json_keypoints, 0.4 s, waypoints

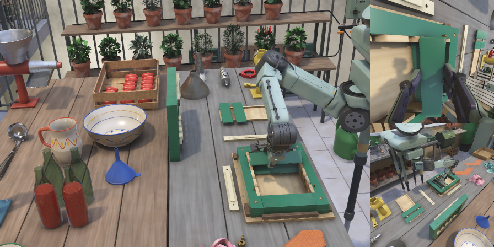R 562 122 947, -1 -64 -77, 0 -77 64, 47. Base. Camera 866 1417 1848, 0 -87 -50, -100 3 -5
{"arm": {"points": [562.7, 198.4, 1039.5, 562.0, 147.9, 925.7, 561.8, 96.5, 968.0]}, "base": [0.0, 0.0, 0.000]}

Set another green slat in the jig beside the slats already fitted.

{"arm": {"points": [562.4, 199.6, 1035.3, 562.2, 145.1, 924.7, 562.2, 101.2, 961.0]}, "base": [-0.1, 0.0, 0.000]}
